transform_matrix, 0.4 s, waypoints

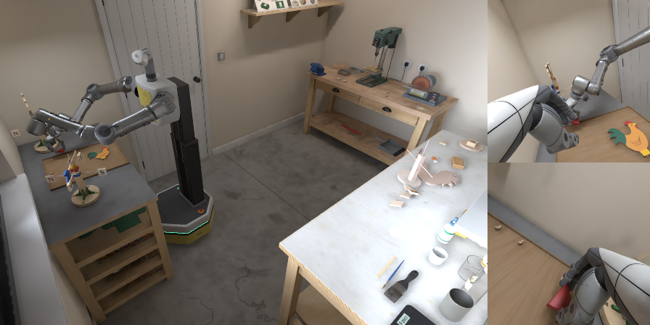R 692 -373 935, 1 4 -100, 100 -9 0, 37, tips 12 9 134, 28 60 137, 7 62 136, -11 47 61. L 683 -118 1168, -33 -26 -91, -6 96 -26, 24, tips 15 -30 134, 26 -71 135, 7 -71 135, -11 -44 71. Base. Camera 797 1778 2081, -53 -61 -59, -76 65 0
right matrix: 0.092 0.996 0.005 0.692 0.995 -0.092 0.036 -0.373 0.037 0.002 -0.999 0.935; gripper: 0.037; thumb: 0.012 0.009 0.134; index: 0.028 0.060 0.137; middle: 0.007 0.062 0.136; ring: -0.011 0.047 0.061
left matrix: -0.942 -0.059 -0.331 0.683 0.032 0.965 -0.262 -0.118 0.335 -0.257 -0.906 1.168; gripper: 0.024; thumb: 0.015 -0.030 0.134; index: 0.026 -0.071 0.135; middle: 0.007 -0.071 0.135; ring: -0.011 -0.044 0.071
base: 0.000 0.000 0.000

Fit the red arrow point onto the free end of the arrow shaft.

right matrix: 0.181 0.983 -0.006 0.689 0.858 -0.155 0.490 -0.285 0.481 -0.094 -0.872 1.008; gripper: 0.022; thumb: 0.014 0.028 0.132; index: 0.024 0.050 0.134; middle: 0.007 0.055 0.133; ring: -0.011 0.046 0.060
left thumb: 0.015 -0.030 0.135
